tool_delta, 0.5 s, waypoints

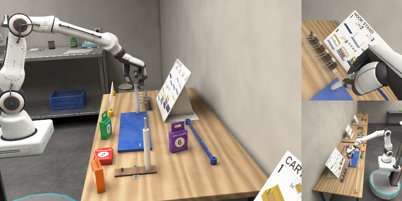R -108 431 1630, 2 100 0, 89 -2 45, 11, tips 30 51 177, 27 88 178, 4 78 178, -14 59 88, -31 57 80. Base. Camera 616, -2 31 95, 100 5 0

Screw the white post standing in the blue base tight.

R500500500500500500506t484496499i515490499m510514500r500500499l500500500 B500500500
